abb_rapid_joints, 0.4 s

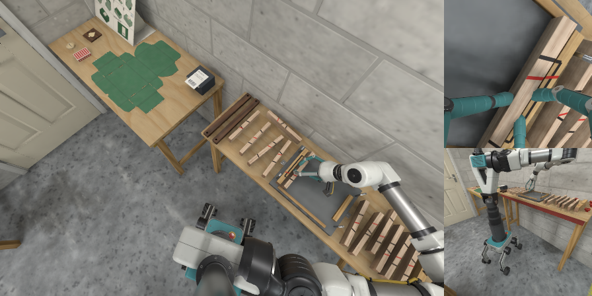R joints 119 80 -124 117 -75 57 143, 460 -234 878, 17 41 -89, 36 82 45, 25, tips 0 -12 199, 18 13 200, -18 13 200. Torso joints 285. Base. Head 20 69. Camera 107 9 1785, 34 13 -93, 34 -94 -1
MoveAbsJ [118.7,80.3,-123.8,116.6,-75.4,57.0,142.8], vmax, fine, tool0;
g_MoveTo 24.8;
Set_thumb [0.0,-12.0,198.6];
Set_index [18.3,12.7,200.0];
Set_middle [-17.9,12.8,199.9];
Set_torso [285.4];
Set_base [0.0,0.0,0.0];
Set_head [19.6,68.6];

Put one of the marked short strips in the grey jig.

MoveAbsJ [118.7,80.3,-123.8,116.6,-75.3,57.0,142.8], vmax, fine, tool0;
g_MoveTo 27.6;
Set_thumb [0.0,-13.0,198.6];
Set_index [19.6,13.6,200.0];
Set_middle [-19.5,13.7,200.0];
Set_base [-0.1,-0.1,0.0];
